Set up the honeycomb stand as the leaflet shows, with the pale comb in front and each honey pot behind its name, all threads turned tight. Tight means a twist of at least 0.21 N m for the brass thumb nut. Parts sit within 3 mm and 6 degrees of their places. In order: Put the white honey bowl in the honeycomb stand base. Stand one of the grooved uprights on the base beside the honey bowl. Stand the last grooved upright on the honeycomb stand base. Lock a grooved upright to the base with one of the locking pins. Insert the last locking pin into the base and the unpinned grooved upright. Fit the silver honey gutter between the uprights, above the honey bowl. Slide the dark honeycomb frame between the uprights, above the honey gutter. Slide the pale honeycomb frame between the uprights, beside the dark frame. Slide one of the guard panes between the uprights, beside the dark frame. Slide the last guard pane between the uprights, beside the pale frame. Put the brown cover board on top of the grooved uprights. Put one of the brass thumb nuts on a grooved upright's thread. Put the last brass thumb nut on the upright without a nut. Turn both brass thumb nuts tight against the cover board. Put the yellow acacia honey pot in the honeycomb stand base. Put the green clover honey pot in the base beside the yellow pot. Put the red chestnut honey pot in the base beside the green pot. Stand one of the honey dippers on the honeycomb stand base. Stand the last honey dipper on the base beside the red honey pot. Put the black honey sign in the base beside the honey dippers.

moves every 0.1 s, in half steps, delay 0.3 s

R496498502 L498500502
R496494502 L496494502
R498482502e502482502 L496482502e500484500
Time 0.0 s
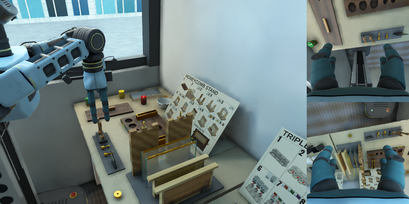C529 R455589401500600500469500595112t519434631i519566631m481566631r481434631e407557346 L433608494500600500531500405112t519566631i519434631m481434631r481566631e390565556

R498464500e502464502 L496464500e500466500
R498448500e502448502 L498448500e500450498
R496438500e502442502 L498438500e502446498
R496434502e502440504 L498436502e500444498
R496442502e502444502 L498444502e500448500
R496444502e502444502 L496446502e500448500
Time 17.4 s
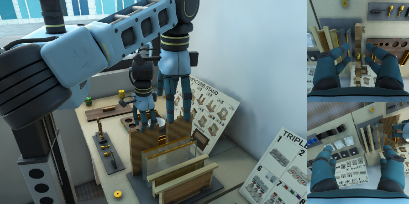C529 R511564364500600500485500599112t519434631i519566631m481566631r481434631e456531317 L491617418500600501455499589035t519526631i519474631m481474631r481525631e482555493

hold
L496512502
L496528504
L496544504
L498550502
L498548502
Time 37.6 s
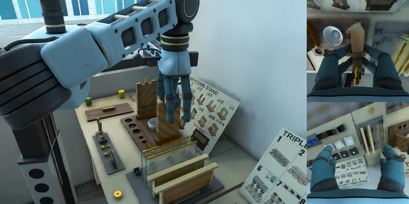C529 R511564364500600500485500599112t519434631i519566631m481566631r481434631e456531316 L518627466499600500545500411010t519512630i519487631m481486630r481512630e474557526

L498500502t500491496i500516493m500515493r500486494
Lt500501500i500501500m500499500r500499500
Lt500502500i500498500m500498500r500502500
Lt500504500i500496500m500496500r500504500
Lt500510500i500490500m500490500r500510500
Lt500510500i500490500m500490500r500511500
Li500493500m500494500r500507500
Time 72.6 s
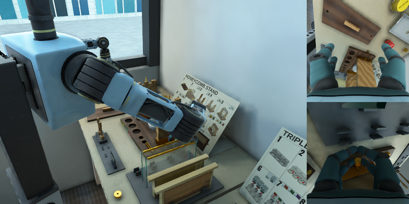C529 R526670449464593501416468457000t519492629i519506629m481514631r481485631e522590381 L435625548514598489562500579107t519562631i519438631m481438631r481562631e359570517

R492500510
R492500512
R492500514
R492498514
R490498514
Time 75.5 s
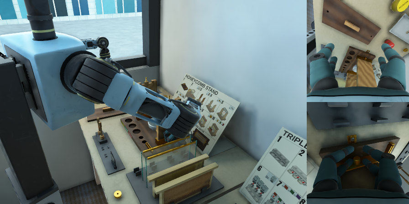C529 R522669456464593503415468457024t519479631i519519631m481519631r481480631e521591386 L434625548514598489562500579107t519562631i519438631m481438631r481562631e359571517

R486426468t500507498i500501500m500500499r500500501
R452444452t500504499i500498499m500497499r500503499
R424456438t500500501i500504502m500504502r500496501
R418460437i500503501m500503501
R428464442
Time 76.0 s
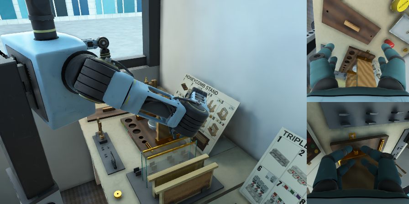C529 R525654453464593503415469457019t519481631i519516630m481516630r481484631e526585377 L434625548514598489562500579107t519562631i519438631m481438631r481562631e359570517

R452472458
R474484476500498504500
hold
hold
hold
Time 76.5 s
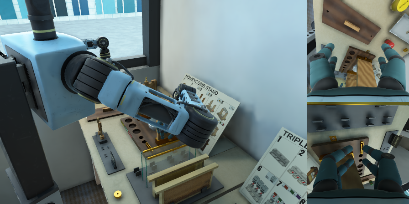C529 R512647442464593503415469457022t519481631i519519631m481519631r481481631e527582365 L434625548514598489562500578107t519562631i519438631m481438631r481562631e359570517

hold
R498494498 L498494498
R498482498e502480504 L498482498e502482502
R500462498e502462504 L498462498e504466502
R500446498e502446502 L500446498e504450502
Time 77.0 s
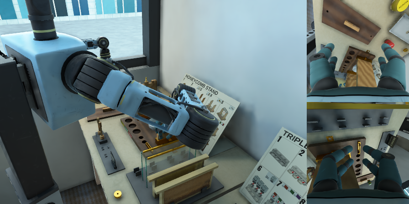C529 R510646441463593503416468456022t519481631i519519631m481519631r481481631e527582364 L435625548514598489562500579107t519562631i519438631m481438631r481562631e359570517

R498438498e502444502 L500436496e504446502
R498442498e502446502 L500440496e504448502
R498450498e500452504 L498448498e504452500
R500466498e498460504 L500466498e504460500
hold
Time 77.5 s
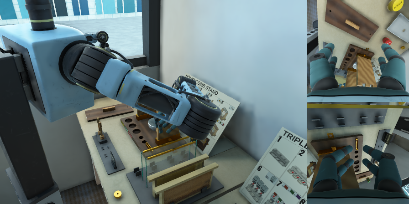C529 R510635441463593503416468456022t519481631i519519631m481519631r481481631e528572364 L434615548514599489562500579107t519562631i519438631m481438631r481562631e359561518

hold
hold
L498498498
hold
hold
B501502497
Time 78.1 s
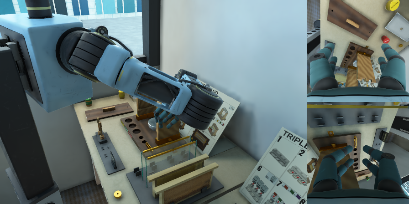C529 R510631441463593503416468456022t519481631i519519631m481519631r481481631e527567364 L435611548514598489562500578107t519562631i519438631m481438631r481562631e359556517

B503506488
B506513475
R498500500 B509520461
B512526449
B515531439
B518536431
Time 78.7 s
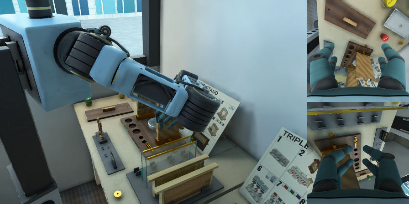C529 R511631440463593505414468460022t519481631i519519631m481519631r481481631e525567363 L440610549513599489566500575107t519562631i519438631m481438631r481562631e362556522

B520538425
B520540422
B520540422
B520539423
B519536427
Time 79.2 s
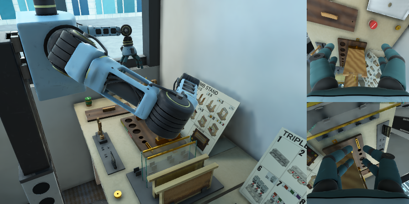C529 R512631434465593514407468482022t519481631i519519631m481519631r481481631e509567356 L470611558510598486582500558107t519562631i519438631m481438631r481562631e386556547

B517533434
B514529444
B511524455
B508517467
B505510480
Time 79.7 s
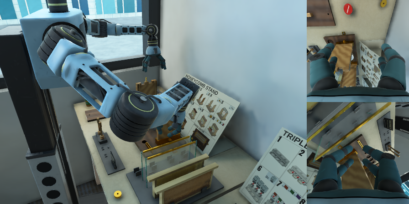C529 R512631428470593522406468506022t519481631i519519631m481519631r481481631e488567353 L503611558506598484594500535107t519562631i519438631m481438631r481562631e420556570

hold
hold
hold
hold
hold
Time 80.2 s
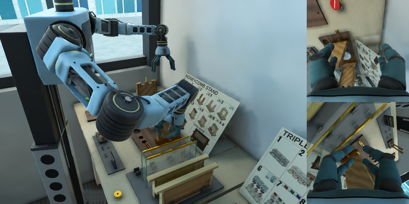C529 R512631426472593524406468514022t519481631i519519631m481519631r481481631e480567353 L514611556504598483596500527107t519562631i519438631m481438631r481562631e435555576

R510488484498510498500t500497500i500503500m500503500r500497500 L488504520500508500500
R520478460494520494500t500496500i500505500m500504500r500495500 L474514540502520500500
R534482426486542488500i500504500 L458538562504536500500
R543494398480562484500 L448566576508552500500
R553512378472582482500m500501500 L443592586510570500500
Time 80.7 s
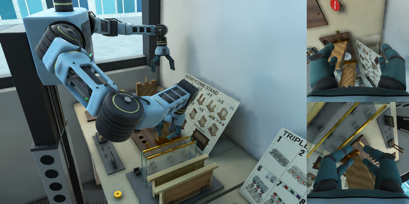C529 R513630423474593525407469519027t519478632i519521631m481521631r481479631e479566351 L512612559504599483597500523107t519562631i519438631m481438631r481562631e433555577

R557524370466590482500 L441608594512584498500
R557534372464590486500 L439616596512596498500
R551542384466580492500 L437620596512600496500
R537548412474560496500 L437622596512600492500
R524546442482540498500 L437622592512596490500
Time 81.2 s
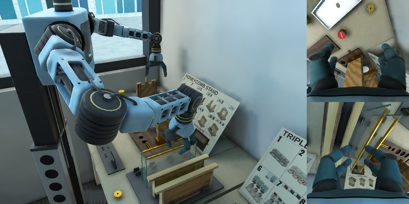C529 R524632401495599515426486566030t519477632i519524631m481523631r481476631e472560343 L502628575498599488598500478107t519562631i519438631m481438631r481562631e429555578

R512532470490520498500 L441620586510586490500
L448614576510572492500
L460596556506552494500
R498502500498500500500 L474572534506534496500
L486542516
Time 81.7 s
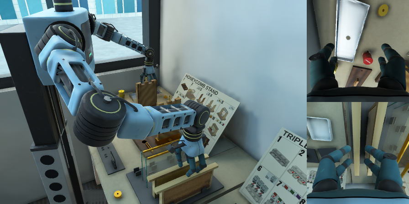C529 R531640386500600501454499589030t519477632i519524631m481523631r481476631e471561343 L488657597498600497556499417107t519562631i519438631m481438631r481562631e427563576

R498500498
L500504500502502498500
hold
hold
hold
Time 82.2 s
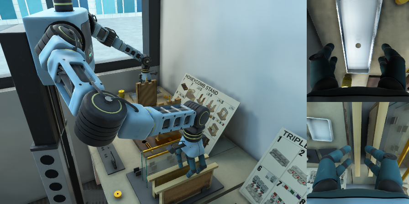C529 R531641385500600500454500589030t519477632i519524631m481523631r481476631e472562343 L485667602499600500543500410107t519562631i519438631m481438631r481562631e429568573

hold
L498498498
L498508498
L496528498
L496544496
L496550498
L498540498t500488500i500512500m500512500r500488500
L498526498
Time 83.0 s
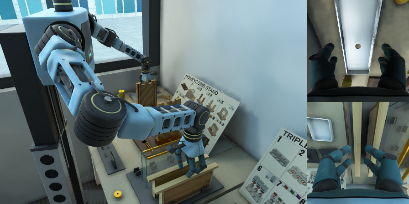C529 R531641385500600500454500589030t519477632i519524631m481523631r481476631e472562343 L485669602500600500542500409107t519562631i519438631m481438631r481562631e431570571

Lt500489500i500511500m500512500r500489500
L498504500t500498500i500504500m500504500r500497500
Lt500490501i500516501m500516501r500485501
Lt500481501i500530500m500530500r500471500
Lt500476500i500536498m500536498r500464498
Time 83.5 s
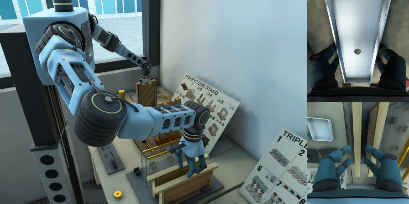C529 R531641385500600500454500589030t519477632i519524631m481523631r481476631e472562343 L485676602500600500542500409087t519551631i519448631m481448631r481552631e434574568

Lt500476499
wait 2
L498478500m500535497
L500450498
L500410496
L500378490t500478499r500467497
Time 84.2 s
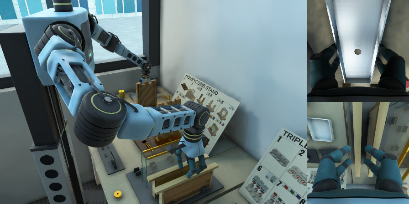C529 R531641385500600500454500589030t519477632i519524631m481523631r481476631e472562343 L485676602500600500542500409084t519549631i519450632m481450631r481550632e434574568

L504354480
L510344470
L518344454t500479500i500534498m500534498r500467498
L526352438
L533364418
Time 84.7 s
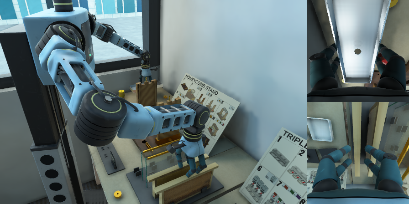C529 R531641386500600500454500589030t519477632i519524631m481523631r481476631e472562343 L486651600500600501542501409084t519549631i519450632m481450631r481550632e423558578

L539378402498504500500
L543392386498518500500
L545406376498534500500
L545418366498552500500
L545428360498564500500
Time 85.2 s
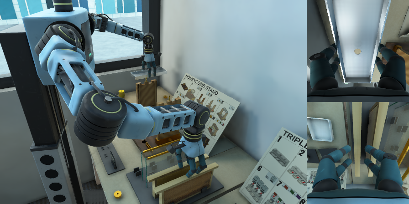C529 R531641386500600500454500589030t519477632i519524631m481523631r481476631e472562343 L492626585500600501541501409084t519549631i519450632m481450632r481550632e419548580

L543436354498576498500
L539442352498582496500
L533446348498586496500e578528476
L525450346498588496500
L519454344498588496500
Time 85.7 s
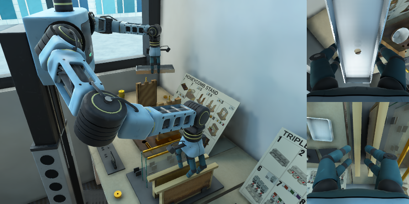C529 R531641386500600500454500589030t519477632i519524631m481523631r481476631e472562343 L503609553502600500493500400084t519549631i519450632m481450632r481550632e430553578

L513460344496586496500
L503466344496582496500
L495474346496576498500
L485486358498562498500
L477502376498550500500
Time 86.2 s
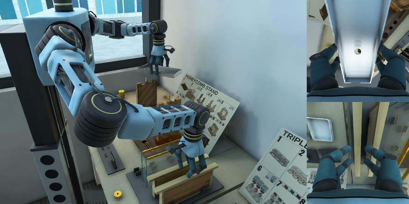C529 R531641385500600500454500589030t519477632i519524631m481523631r481476631e472562343 L508600523503600498439500421084t519549631i519450632m481450632r481550632e445558572

L477524408498534498500
L480544440498522500500
L486554470
L492552490
L496534500
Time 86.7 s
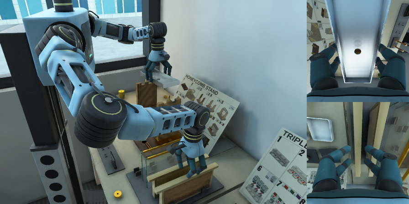C529 R531641385500600500454500589030t519477632i519524631m481523631r481476631e472562343 L505602494503600496412500453084t519549631i519450632m481450632r481550632e461563559

hold
L498502502500500498500
hold
hold
L496502502
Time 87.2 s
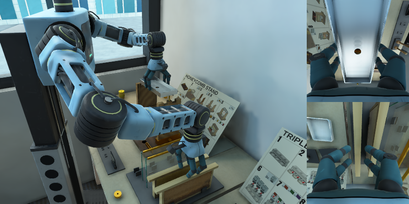C529 R531641385500600500454500589030t519477632i519524631m481523631r481476631e471562343 L504609493502600495411500454084t519549631i519450632m481450632r481550632e460566558

L496508502502502500500
L496514502
L496514504
L494512508
L490508512
